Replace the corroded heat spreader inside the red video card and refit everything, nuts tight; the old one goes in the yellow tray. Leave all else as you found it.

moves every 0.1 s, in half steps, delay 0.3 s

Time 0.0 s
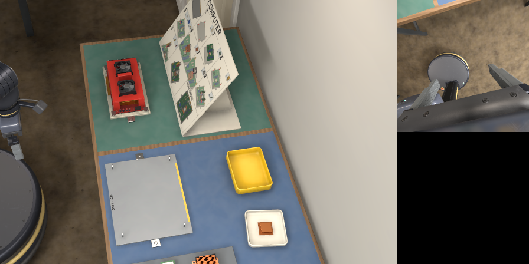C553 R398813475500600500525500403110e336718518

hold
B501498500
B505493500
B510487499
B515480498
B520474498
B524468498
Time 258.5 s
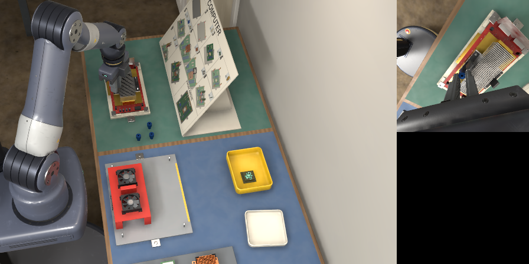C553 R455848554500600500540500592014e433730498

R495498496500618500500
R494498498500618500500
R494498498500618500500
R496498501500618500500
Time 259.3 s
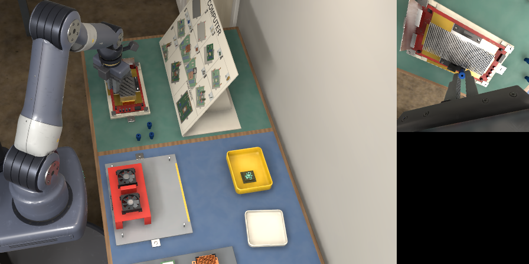C553 R453849553500600500576500435014e432730498

R505500497499384502500
R505500497499382502500
R504498499500380500500
R504498499502382501500
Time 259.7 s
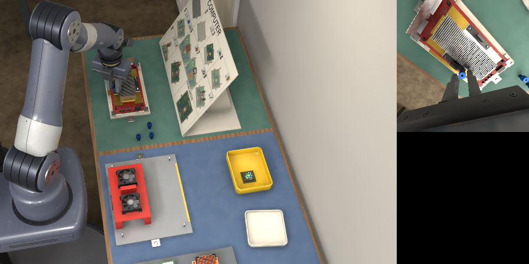C553 R454848553500600500598500479020e432730498

R504498501502384501500
R503500503500382500500
R501500502501396498491
R501498498500480500500
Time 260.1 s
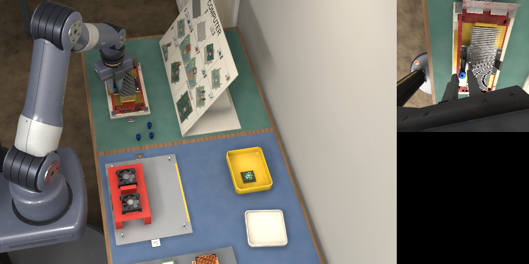C553 R455848553499600500578500563020e432730498

R497498495500570500500
R497498495500612500495
R497498495500618500500
R495498496500618500500
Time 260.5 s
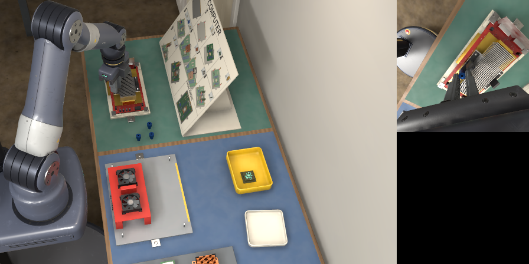C553 R455849554500600500548500588014e433730498

R495498496500618500500
R494496498500618500500
R494496498500618500500
R496496501500616500500
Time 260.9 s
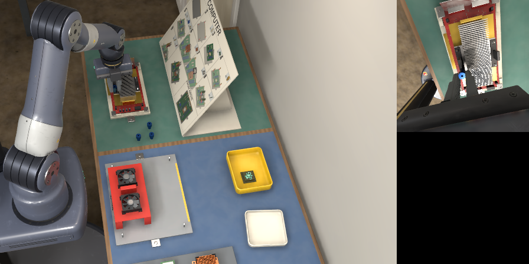C553 R454849553500600500598500518014e432730498

R496496501500602500510
R498496499500520500506
R501496496502432501500
R505500495502388501500
